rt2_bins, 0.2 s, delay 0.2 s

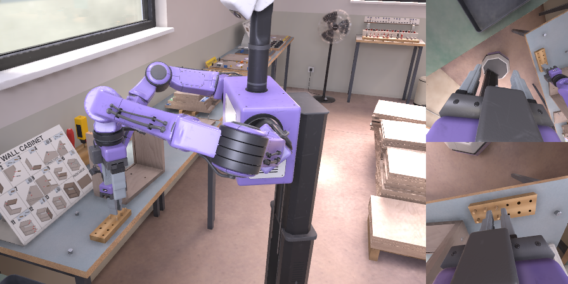R 524 -63 871, 0 0 -100, 43 90 0, 19. L 460 280 1172, 0 0 -100, 41 -91 0, 67. Base. Camera 319 1097 1663, -11 -90 -42, -99 12 1

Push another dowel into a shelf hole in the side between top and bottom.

0 129 128 120 128 128 128 203 128 128 128 128 128 128 73 128 128 128
